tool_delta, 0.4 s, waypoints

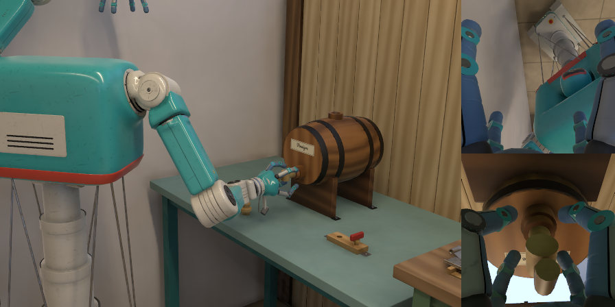R 190 574 1739, 79 -5 61, -46 -70 55, 61, tips 0 -36 123, 35 0 123, 0 39 123, -37 0 123. L -327 64 1825, 0 100 0, 97 0 -22, 126, tips 0 73 123, 73 0 123, 0 -73 123, -73 0 123. Base. Camera 705, 0 28 96, 100 -1 0

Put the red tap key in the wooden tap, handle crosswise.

R494509429507509493498t500499500i501500500m500497500r502500500 L500500500 B500500500
